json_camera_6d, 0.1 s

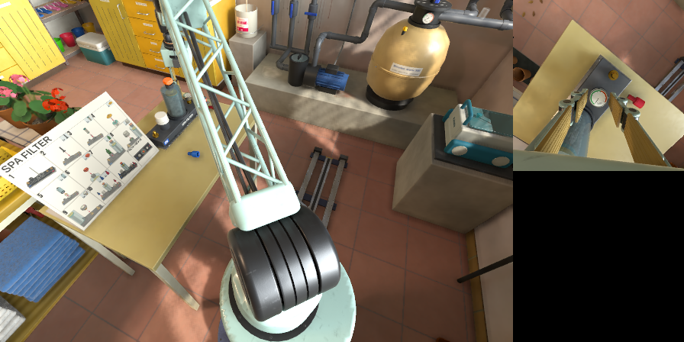R -353 -394 1245, 0 62 78, 99 -9 7, 54. Base. Camera 1623, 0 -63 -78
{"arm": {"position": [-0.353, -0.394, 1.245], "rotation": [-0.116, -0.776, 0.619, 0.993, -0.091, 0.072], "gripper": 0.054}, "base": [0.000, 0.000, 0.000]}

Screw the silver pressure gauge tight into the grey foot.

{"arm": {"position": [-0.353, -0.395, 1.245], "rotation": [-0.464, -0.692, 0.552, 0.886, -0.363, 0.290], "gripper": 0.054}, "base": [0.000, 0.000, 0.000]}
